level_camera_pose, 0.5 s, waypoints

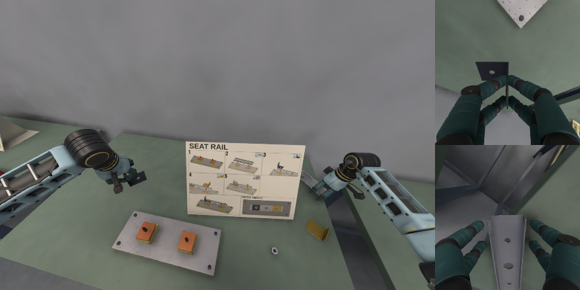R 466 591 333, -5 99 9, -88 0 -47, 70, tips 18 -43 131, 19 43 131, -19 43 131, -19 -43 131. L -334 433 307, -21 92 33, -85 0 -52, 0, tips 19 5 131, 19 -6 131, -19 -5 130, -19 6 130. Base. Camera 1471, 0 68 73, 100 0 0
R616648333495599509412500453070t500500500i500500500m500500500r500500500 L417608327479592533415500448000t500500500i500500500m500500500r500500500 B500500500

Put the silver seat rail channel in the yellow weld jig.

R610637346495599509412500453071t500499500i500501500m500501500r500499500 L417608327479592533415499447000t500473483i500542459m500540462r500460463 B501500500
